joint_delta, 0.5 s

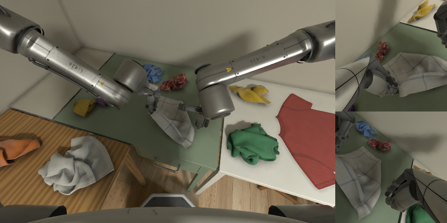R joints 89 51 -96 130 -121 80 -59, 437 -131 885, -18 6 -98, 94 -29 -19, 0, tips 18 44 133, 26 59 136, 6 57 135, -11 59 131. L joints 99 49 -118 131 44 -50 99, 517 66 894, -19 8 -98, -90 38 21, 0, tips 17 -40 136, 26 -52 135, 9 -52 136, -12 -52 132. Torso joints 705. Base. Head 0 53. Camera 129 -1 1394, 59 0 -80, 0 -100 0

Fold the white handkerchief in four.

R459374484507412613643538t496479501i500519500m500519500r500518500 Lt507454476i493522489m496512493r500500500 B500500500 E500500
